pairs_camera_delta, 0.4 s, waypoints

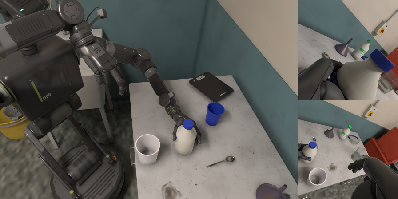R -128 -57 685, 0 69 72, 79 45 -43, 96, tips 15 -12 123, 23 105 124, 6 106 125, -11 40 71, -21 37 70. L 160 175 925, -17 83 -54, -99 -12 12, 85, tips 16 3 124, 21 -106 124, 4 -87 125, -12 -93 121, -28 -89 109. Camera 880, 0 -69 -72

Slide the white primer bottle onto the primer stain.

R: position x=+2 y=+3 z=+1 rotation rx=+0.0 ry=+0.0 rz=-0.1 grip=-6 thumb thumb_x=+0 thumb_y=+8 thumb_z=+1 index index_x=+0 index_y=-12 index_z=+1 middle middle_x=+0 middle_y=-9 middle_z=+0 ring ring_x=+0 ring_y=+1 ring_z=-5 little little_x=+1 little_y=+2 little_z=-10 | L: position x=-1 y=-2 z=-2 rotation rx=+0.0 ry=-0.1 rz=+0.1 grip=-23 thumb thumb_x=+0 thumb_y=-26 thumb_z=+0 index index_x=+0 index_y=+12 index_z=+3 middle middle_x=+0 middle_y=+6 middle_z=-1 ring ring_x=+0 ring_y=+3 ring_z=+0 little little_x=+0 little_y=-4 little_z=-1
